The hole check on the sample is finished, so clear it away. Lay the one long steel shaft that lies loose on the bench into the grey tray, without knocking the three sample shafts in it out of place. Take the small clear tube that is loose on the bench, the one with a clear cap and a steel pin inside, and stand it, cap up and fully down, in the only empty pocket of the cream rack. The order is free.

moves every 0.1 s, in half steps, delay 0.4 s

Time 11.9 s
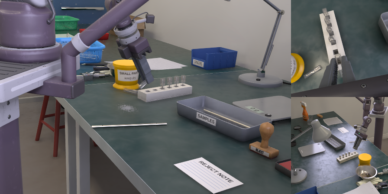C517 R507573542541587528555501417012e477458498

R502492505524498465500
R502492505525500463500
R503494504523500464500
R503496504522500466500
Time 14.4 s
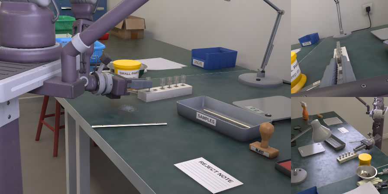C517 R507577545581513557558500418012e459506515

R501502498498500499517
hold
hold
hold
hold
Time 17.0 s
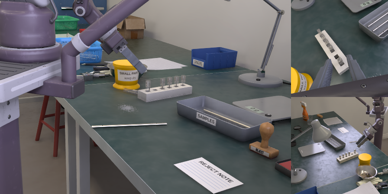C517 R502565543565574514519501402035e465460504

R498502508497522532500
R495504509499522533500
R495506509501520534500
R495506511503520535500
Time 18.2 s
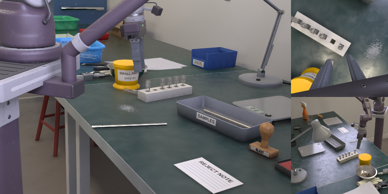C517 R500567548509600500478502402035e489466495

R496516516513522531500
R496516516513522531500
R496514516515522532500
R498514517516522530500
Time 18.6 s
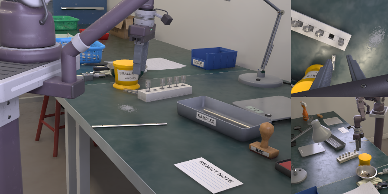C517 R499569551491599505466502406035e496471493

R499514515515520528500
R499512515512516524500
R499508511509512518500
R499506506506508510500
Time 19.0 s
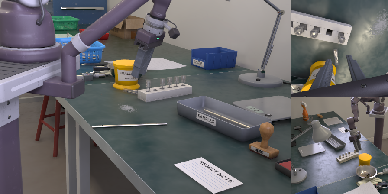C517 R498572554472594517452501413035e504478489

R499504502504504506500
hold
hold
hold
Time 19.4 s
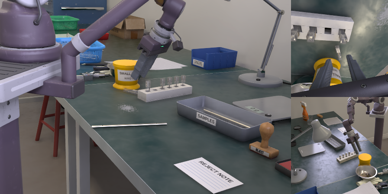C517 R498574556460588528442500418035e510485484

R494518504500502500492
R489536508500502500489
R486552511500502500500
R487554512501502498500
R487548507
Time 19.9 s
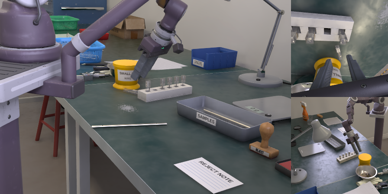C517 R498575556459586529442500419035e512487483

R491536504
R496520503
hold
hold
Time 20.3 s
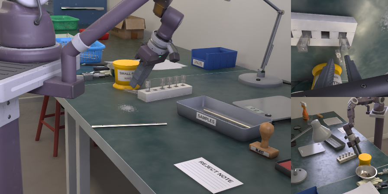C517 R496583558459586530441500420024e510492486

R500498500500500500485
hold
R500500500
hold
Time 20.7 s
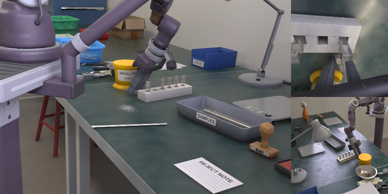C517 R494588559460587530440500420024e509496487

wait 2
R505482498500500500497
R510460494500500500505
R513434491
R512420490498498499500e509446478
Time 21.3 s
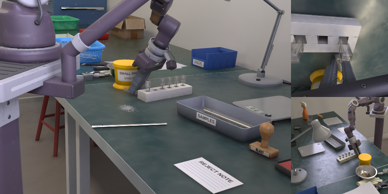C517 R494588559460586530440500420013e510495487

R512426490497494496500
R512442490496488494500
R509464491496480489500
R509478491496472487500
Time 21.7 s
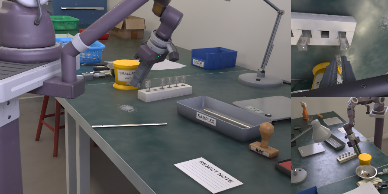C517 R496579558460587530440501420013e511490485

R509486491495466484500
R509490491494464481500
R509492491495464479500
R509492491495464479500
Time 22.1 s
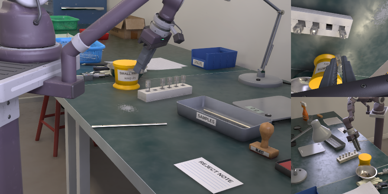C517 R498569556462589525448502414013e510482483

R512492490495464479500
R511490492497464480500
R513490493497464480500
R513492493499464479500
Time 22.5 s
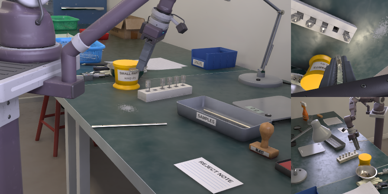C517 R500567554469594513471504404013e506481488

R513494493499464479500
R512492495501464480500
R512492495504464479500
R512492495504464479500
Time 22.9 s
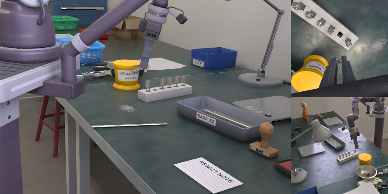C517 R502565552480598504495503400013e503479491

R512492495505464480500
R511494496505464482500
R511494496507466481500
R510494498509466482500e505476482
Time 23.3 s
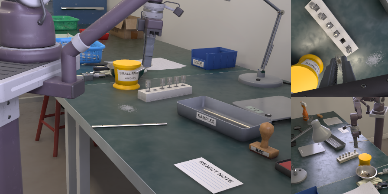C517 R505563551493600502520504402013e501475491

R510494498511466483500
R512494499510466485500
R512496499512464486500
R509496500513464484500
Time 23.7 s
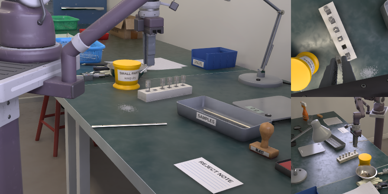C517 R507562550505600506544503410013e500470489

R509496500514464485500
R509494500516464486500
R509496500515464488500
R508496502517464488500e521490468
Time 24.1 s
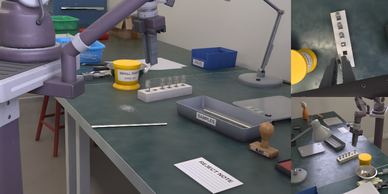C517 R509561550513598516564504423013e501465485

R506498501516464490500e527498464
R507498499518464491500
R504498500518464491500
R504498500519464494500
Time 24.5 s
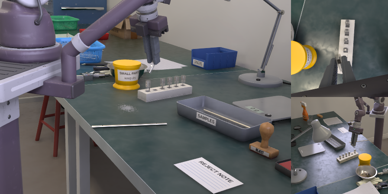C517 R511560550517594529581503442013e502460480

R502498501521464495500
R504498502521464495500
R502498501520464497500
R504498500521464497500
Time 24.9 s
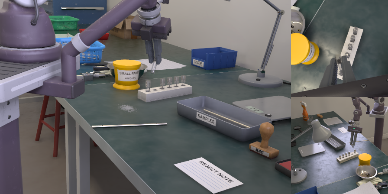C517 R512560550514589544593503463013e508460473

R503500499521464499500
R503500499522462500500
R501500498521462502500
R502500496521464504500
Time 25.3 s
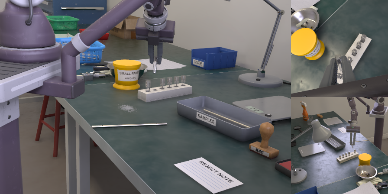C517 R512559550505582557599503487013e517467463

R499502497521464504500
R499504497520464505500e510526489
R500502496520464505500e502516505
R499500497520466505500e496506521
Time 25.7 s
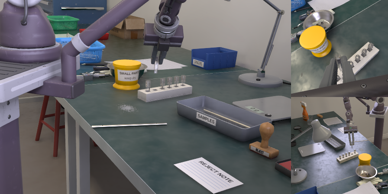C517 R513559550486572568599504516013e525477451

R500500496519466503500e495510529
R499502497518468505500e494516533
R499506497513474505500e496522530
R499512497510480503500e498526526
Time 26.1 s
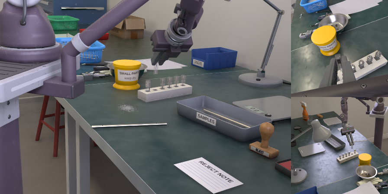C517 R512560549469563572593504537013e526481450

R499530497506488501500e498530521
R499546497
R498548499
R500538500
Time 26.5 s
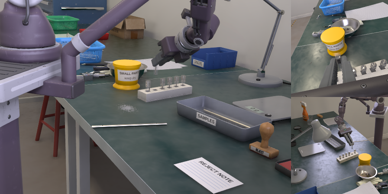C517 R513561549454554570584501555013e525484456

R502522501500500500500
R500512500
hold
hold
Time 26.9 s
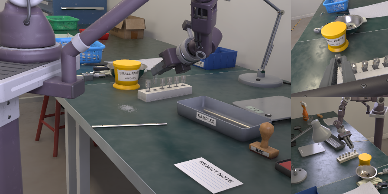C517 R512568548451552570582500558013e525491459

hold
R502502501
R503506499
R503516499
R501524498
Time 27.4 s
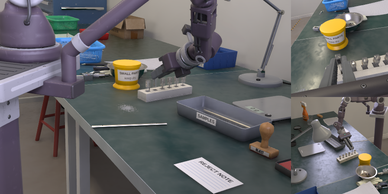C517 R512571548450552570581500558013e525493459

R500530500
R500530500
R499528502
R499522502
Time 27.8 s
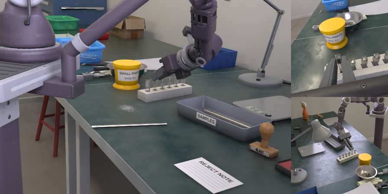C517 R513572548450552570581500558013e525494460

R500512500
hold
hold
hold
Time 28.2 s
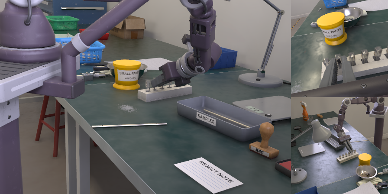C517 R513578548450552570581500558013e525499461

R500502500498500499510
R500502500498500499505
hold
hold
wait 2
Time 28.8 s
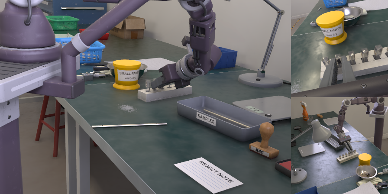C517 R513579548450552570581500558013e525501461

hold
hold
hold
hold
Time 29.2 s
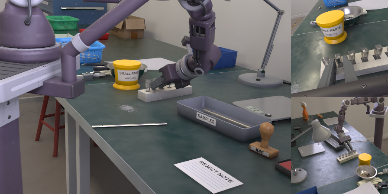C517 R513579548451552569581500558018e525501461

R509490487
R518476473
R523456467e504450484
R520442470500502500500e498434490
R514446476499506502500e495432493
R507462481496512503500e496444485
R500482482494520504500e497452479
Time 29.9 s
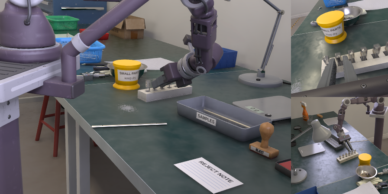C517 R514577546451552569582500558018e526498459

R497494480489528504500e497452476
R494500477487536504500e494450477
R492502476486538506500e490450484
R489506472486534506500e478446512
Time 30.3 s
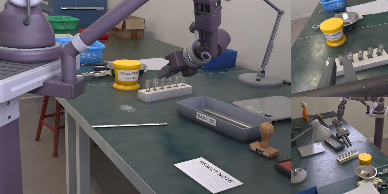C517 R517567540454553571585501553018e525484455

R487508473485532508500e447432583
R492504476486534506500e417428633
R500498478487538503500e409442631
R501498476487540503500e422460597
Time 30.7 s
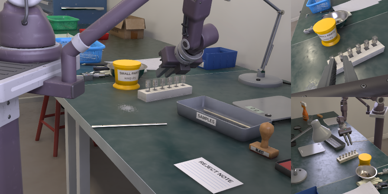C517 R516567537468557576594507534018e524477452

R497500474487540504500e437472567
R494502472487540504500e443476556
R492504471487540504500e437482558
R489506468484540505500e430490563
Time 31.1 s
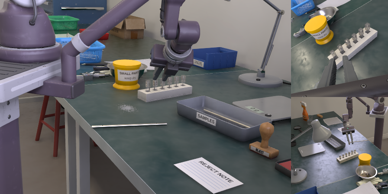C517 R515568530485564576599514508018e509463474

R489506465486540506500e425496565
R487506464486540506518e428498558
R485506463487540504500e437498544
R484508461487540504500e444496535
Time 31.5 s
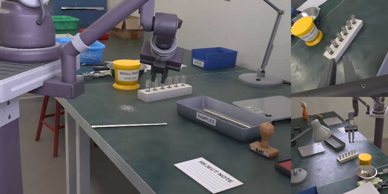C517 R513568525501569572597516483018e500460482

R481510457486540506500e447496529
R479510453486540506500
R476512450486538506500
R474512449487538504500e470496511
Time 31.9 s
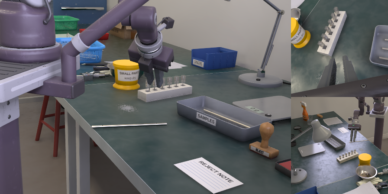C517 R511569518516576563589517457018e487459493

R473514446486540506500e497488492
R470514444486540506500e512484486
R471514443486540506500e506492492
R471514443486538506500e491498504
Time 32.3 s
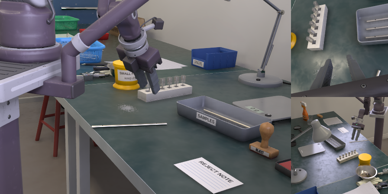C517 R507571509528582549573515434036e478459498

R469516442483540507500e478502513
R469514446486538506500
R472512452487534507500
R480510461489526504500
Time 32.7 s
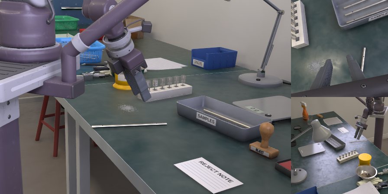C517 R502573498536587533553510416036e478457497

R485508472492520503500
R490504484495512502500
R497502492
hold
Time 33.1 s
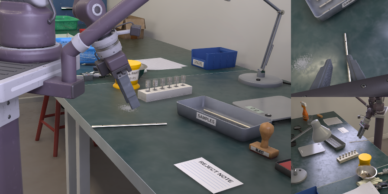C517 R496576487539591516530504405036e473458500

hold
hold
R504514502500500500488
R508530502
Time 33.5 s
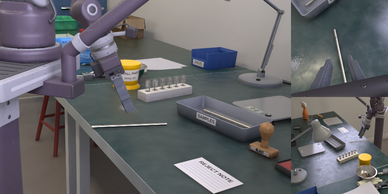C517 R494577483539592508520500402036e471459501

R510544503
R512546504
R510540503e526544511
R508530502
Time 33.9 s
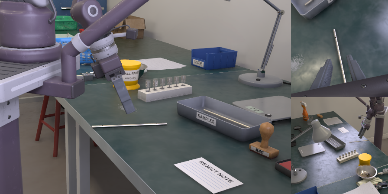C517 R494578483539592508520500402035e471459501

R504516500
R502506501
hold
R500500500500500500476
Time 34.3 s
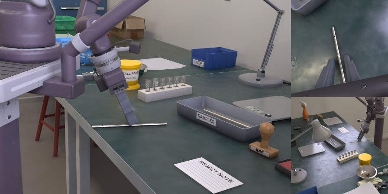C517 R496587484539592508520500402024e475469505

hold
hold
hold
hold
hold
